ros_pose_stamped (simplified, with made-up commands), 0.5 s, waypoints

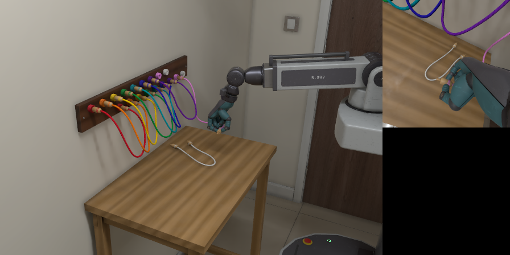R 552 190 115, -37 30 -88, 89 -15 -43, 0, tips 17 36 104, 19 59 103, 7 32 70, -8 29 64, -17 31 56. Base. Camera 92 1529 784, 37 -83 -42, -91 -41 1
pose: {position: {x: 0.5523, y: 0.1900, z: 0.1147}, orientation: {x: -0.757, y: -0.605, z: 0.053, w: 0.240}}
gripper: {position: 0.0000}
thumb: {thumb_x: 0.0166, thumb_y: 0.0363, thumb_z: 0.1040}
index: {index_x: 0.0193, index_y: 0.0591, index_z: 0.1031}
middle: {middle_x: 0.0071, middle_y: 0.0324, middle_z: 0.0698}
ring: {ring_x: -0.0076, ring_y: 0.0289, ring_z: 0.0639}
little: {little_x: -0.0168, little_y: 0.0311, little_z: 0.0560}
base: {forward: 0.0000, left: 0.0000, turn_left: 0.000}

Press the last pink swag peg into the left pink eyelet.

pose: {position: {x: 0.5976, y: 0.2020, z: 0.1764}, orientation: {x: -0.907, y: -0.365, z: -0.077, w: 0.194}}
gripper: {position: 0.0003}
thumb: {thumb_x: 0.0218, thumb_y: 0.0641, thumb_z: 0.0819}
index: {index_x: 0.0250, index_y: 0.0341, index_z: 0.0794}
middle: {middle_x: 0.0071, middle_y: 0.0323, middle_z: 0.0700}
ring: {ring_x: -0.0078, ring_y: 0.0289, ring_z: 0.0634}
little: {little_x: -0.0164, little_y: 0.0309, little_z: 0.0570}
base: {forward: 0.0001, left: 0.0000, turn_left: 0.000}
